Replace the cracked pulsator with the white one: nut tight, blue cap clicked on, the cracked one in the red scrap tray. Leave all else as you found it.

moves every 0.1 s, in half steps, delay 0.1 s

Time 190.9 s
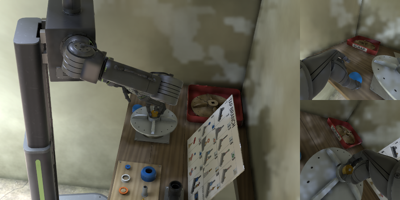C536 R524796627500600500593500538024t513520604i521556605m505557605r492534548l482534543e528715557 L501803665555567450432501427043t513499605i513423606m505464562r491466555l482467550e394750693

R497498497500366502500t500499500i500502500m500502500e502454420
R497498497502356500500t499498500i500502500m500503500e502448437
R499496498504352501500i500503500
R498496500504352501500m500502500
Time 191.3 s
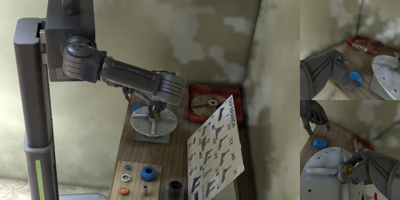C536 R523796627500600499540501592029t512518604i521558605m505560605r492534548l482534543e529706548 L501803665555567450432501427043t513499605i513423606m505464562r491466555l482467550e394750693

R500494502504354501500
R501494502504354499500t501504500i499497500m501498500r499500507l500499507e508420609
R502494499502354500500t501506500i499494500m501496500e501468593
R500498492496362499500t500502500e500510564
